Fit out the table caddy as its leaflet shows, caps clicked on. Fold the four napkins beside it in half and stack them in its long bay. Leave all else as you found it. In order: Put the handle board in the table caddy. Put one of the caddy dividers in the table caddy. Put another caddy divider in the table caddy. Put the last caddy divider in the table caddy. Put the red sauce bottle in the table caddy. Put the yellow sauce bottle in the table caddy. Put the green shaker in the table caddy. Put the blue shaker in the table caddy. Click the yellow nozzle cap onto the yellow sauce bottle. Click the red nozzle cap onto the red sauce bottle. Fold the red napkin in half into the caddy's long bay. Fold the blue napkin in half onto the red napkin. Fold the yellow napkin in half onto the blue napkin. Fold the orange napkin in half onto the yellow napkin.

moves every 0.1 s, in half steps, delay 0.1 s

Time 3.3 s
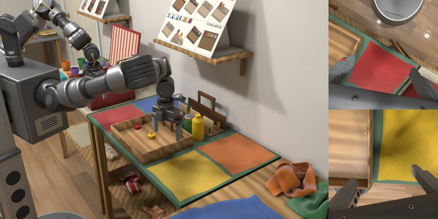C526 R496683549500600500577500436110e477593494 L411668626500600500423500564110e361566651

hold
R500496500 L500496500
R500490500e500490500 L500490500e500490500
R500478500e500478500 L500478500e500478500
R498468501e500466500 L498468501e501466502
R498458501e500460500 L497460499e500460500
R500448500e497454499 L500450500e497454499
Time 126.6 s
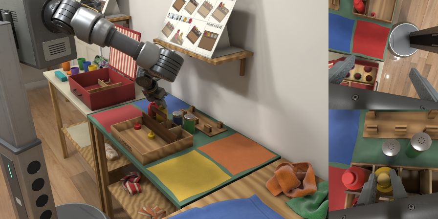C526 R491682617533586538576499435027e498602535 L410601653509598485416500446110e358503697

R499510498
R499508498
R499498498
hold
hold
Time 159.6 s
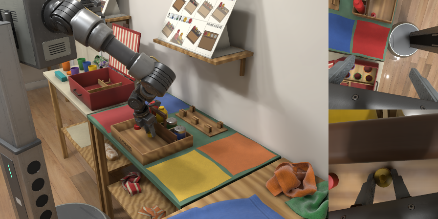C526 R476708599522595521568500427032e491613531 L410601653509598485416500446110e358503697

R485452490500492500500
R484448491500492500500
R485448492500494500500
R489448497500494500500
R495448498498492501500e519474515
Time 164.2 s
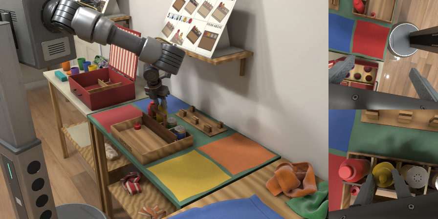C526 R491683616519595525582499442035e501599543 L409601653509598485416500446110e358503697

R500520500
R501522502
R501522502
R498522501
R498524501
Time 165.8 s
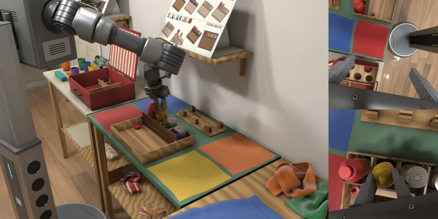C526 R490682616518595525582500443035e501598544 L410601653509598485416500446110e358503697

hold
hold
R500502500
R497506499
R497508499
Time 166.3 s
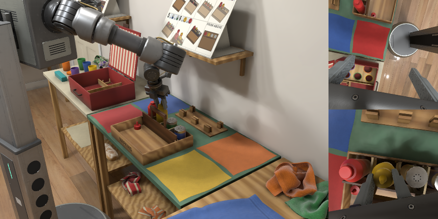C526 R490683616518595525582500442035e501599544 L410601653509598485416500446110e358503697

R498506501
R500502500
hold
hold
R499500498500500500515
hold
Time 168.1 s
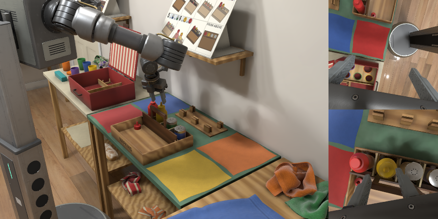C526 R486673614516595526587499451050e503594543 L410601653509598485416500446110e358503697

R460492494496468500500
R460494494496468500500
R460494494496468502500
R460494494496470502500
R460492494496470500500e506490515
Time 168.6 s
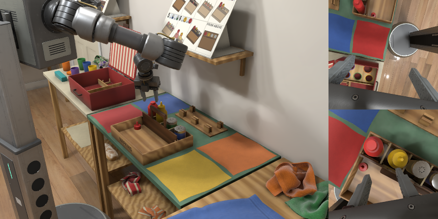C526 R476671613508596526598498478050e503594544 L410601653509598485416500446110e358503697

R461494496496468500500e507484521
R466504500496468500500e504492520
R469516505496468500500
R473526510496470500500
R475532513496470500500
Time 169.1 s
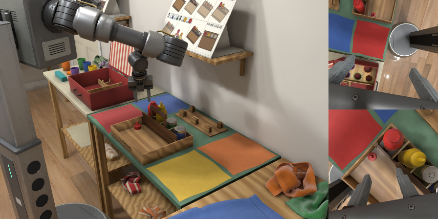C526 R467673613501597523600497506050e503594550 L410601653509598485416500446110e358503697

R475534513496468500500
R476532515496468500500
R476532515496470500500
R476532515497470499500
R475532513498468501500
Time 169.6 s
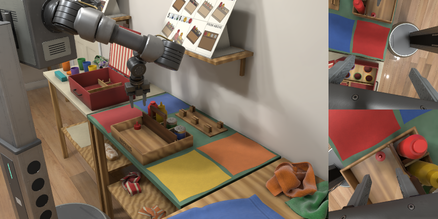C526 R461681616495598519594498534050e500601557 L410601653509598485416500446110e358503697

R478534514496470502500
R482542514496476500500
R488554516497482499500
R495560516
R500558513500496500500
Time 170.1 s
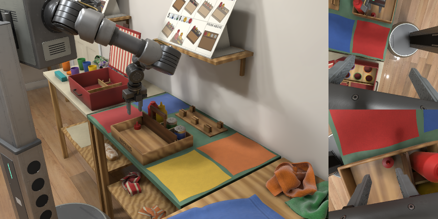C526 R456693620491599515584500554050e496608562 L410601653509598485416500446110e358503697

R503546510
R501532506
R500516504
hold
hold
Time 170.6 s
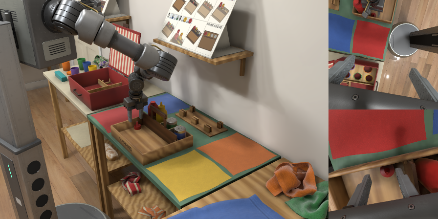C526 R456702622490598514584500554050e493612563 L410601653509598485416500446110e358503697

hold
hold
R500504500
R501508502
R501510502
R501512502
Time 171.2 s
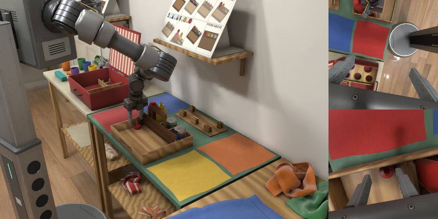C526 R457703623491598515584500554050e493612563 L410601653509598485416500446110e358503697

R501512502
R503512501
R501510502
R501510502
R501512502
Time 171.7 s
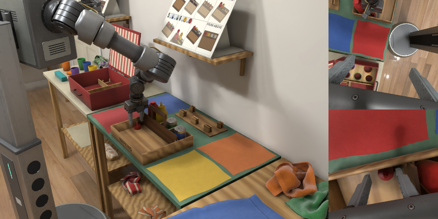C526 R457706623490598515584500554050e492614563 L410601653509598485416500446110e358503697

R501512502
R500512500
R500512500
R500512500
R500510500
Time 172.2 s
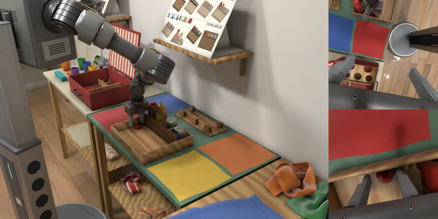C526 R457709623490598515584500554050e491615563 L410601653509598485416500446110e358503697

R500510500
R500512500
R500512500
R500510500
R500510500
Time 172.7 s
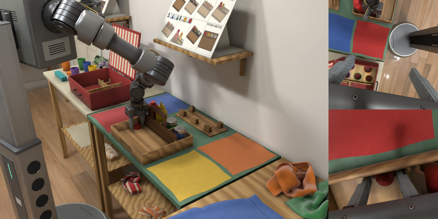C526 R457712623490598515584500554050e490617563 L410601653509598485416500446110e358503697

hold
hold
hold
R500500500500500500460
R500500500500500500460
R500500500500500500460
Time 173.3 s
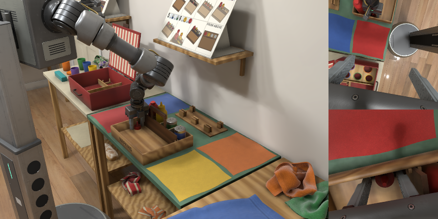C526 R457713623491598515584500554039e490617563 L410601653509598485416500446110e358503697

R500500500500500500465
hold
hold
R499492498
R499484498
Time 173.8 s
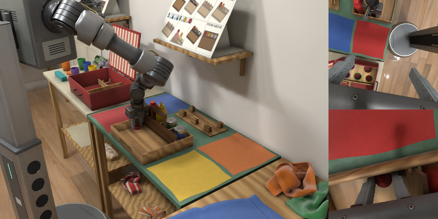C526 R457713623490598515584500554032e490617563 L410601653509598485416500446110e358503697

R501474497
R500466496500502500500
R501456493
R499450494500502500500
R500446496500504500500
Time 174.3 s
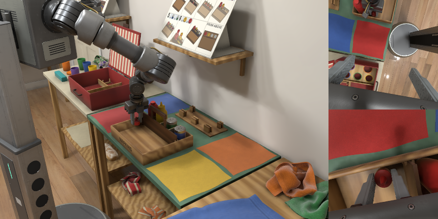C526 R457703622491598515585500553032e493613561 L410601653509598485416500446110e358503697

R498446496500504500500
R499446498500504500500
R502448499500506500500
R505446502500510500500
R507448501498512501500
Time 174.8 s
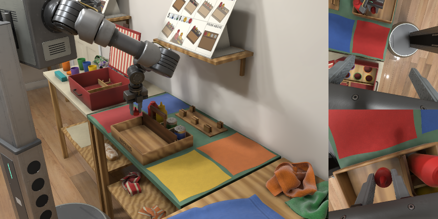C526 R458689621492598516588499548032e497606561 L410601653509598485416500446110e358503697

R507446501498512501500
R508448502500512500500e519458515
R513454507500512500500e523448517
R519464510500512500500e520448516
R531478515500512500500e515458510
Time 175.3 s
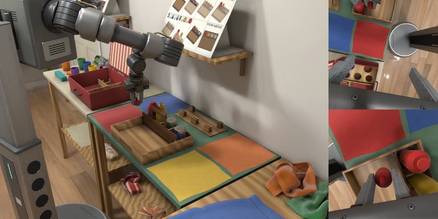C526 R461677623494598517592499538032e502596565 L410601653509598485416500446110e358503697

R540490520498512501500e510472506
R546498523498512501500e505486502
R547498525500512500500e504490500
R549500524502512499500
R546500523502512499500
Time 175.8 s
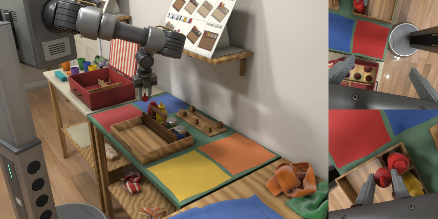C526 R472676628495598517596500528032e503591565 L410601653509598485416500446110e358504697

R540504520500510500500
R531506515500508500500
R516510509
R507512505
R501510502
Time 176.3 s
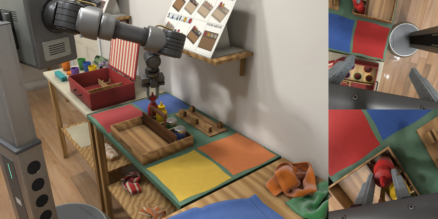C526 R479678632496598517597500522034e503591566 L410601653509598485416500446110e358503697

hold
R499500498
hold
hold
R497504499
R497510499
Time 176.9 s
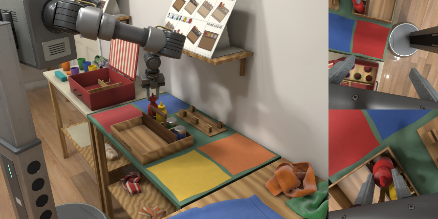C526 R479678632496598517597500522035e503592566 L410601653509598485416500446110e358503697

R497512499
R500510500
R500508500
R500508500
R500508500
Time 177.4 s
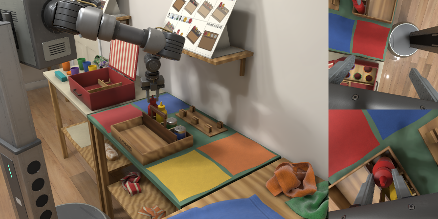C526 R479681632496598517597500522035e502593566 L410601653509598485416500446110e358504697

R500506500
R500506500
R500506500
R500506500
R499506498
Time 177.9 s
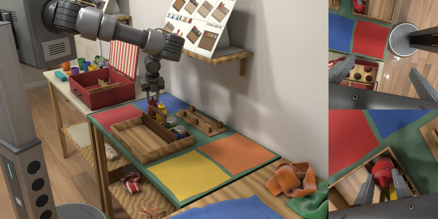C526 R479683632496598517597500523035e502594566 L410601653509598485416500446110e358504697

R499506498
R499508498
R499510498
R499514498
R499516498
